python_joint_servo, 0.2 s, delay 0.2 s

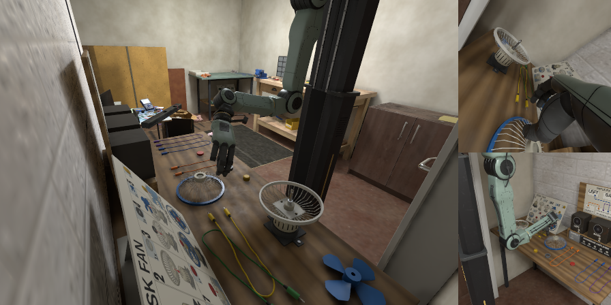R joints -12 -3 105 41 -74 -75, 486 234 916, 26 16 -95, 13 97 19, 53, tips 20 20 149, 31 92 150, 8 92 150, -14 48 80. Torso joints 773. Camera 653 840 1301, -27 -85 -46, -96 29 3
arm.servo_j([-0.211, -0.051, 1.838, 0.723, -1.291, -1.313])
arm.gripper.move(0.053)
arm.move_thumb(0.020, 0.020, 0.149)
arm.move_index(0.031, 0.092, 0.150)
arm.move_middle(0.008, 0.092, 0.150)
arm.move_ring(-0.014, 0.048, 0.080)
torso.move(0.773)

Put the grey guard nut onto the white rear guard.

arm.servo_j([0.004, -0.141, 1.894, 0.741, -1.415, -1.484])
